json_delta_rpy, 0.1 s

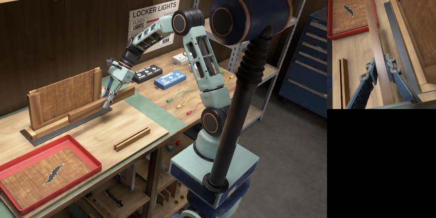R 549 96 143, 0 59 -81, 100 0 0, 18. Base. Camera -397 898 1026, 49 -64 -58, -73 -67 12

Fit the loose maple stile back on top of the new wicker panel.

{"arm": {"position": {"x": 8.6, "y": 11.6, "z": 18.5}, "grip": 0.00}}
